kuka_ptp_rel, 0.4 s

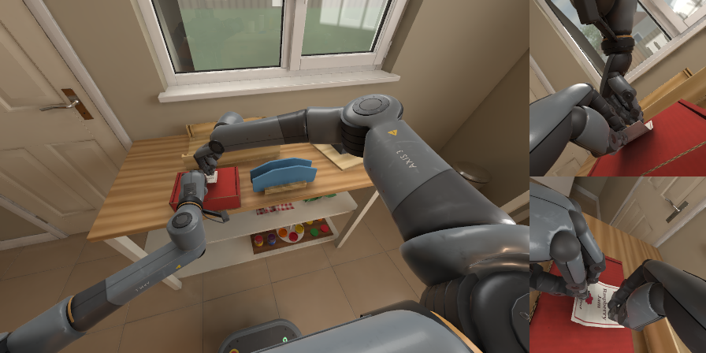R joints 92 35 -94 82 98 -35 5, 645 75 107, 0 0 -100, 51 86 0, 0, tips 17 40 123, 24 52 125, 6 50 125, -13 52 121. L joints 23 47 -57 117 -39 -63 91, 582 97 118, 71 -1 -71, -71 0 -71, 0, tips 17 -38 123, 24 -49 125, 6 -51 124, -13 -47 120. Torso joints 609. Base. Camera 130 -18 566, 69 -16 -71, -22 -97 0

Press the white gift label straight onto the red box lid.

R: PTP_REL {A1 -0.84, A2 -1.78, A3 -0.73, A4 -1.38, A5 -0.98, A6 1.12, A7 0.58}
L: PTP_REL {A1 -0.59, A2 -0.20, A3 -0.68, A4 -0.86, A5 -1.48, A6 0.33, A7 1.23}
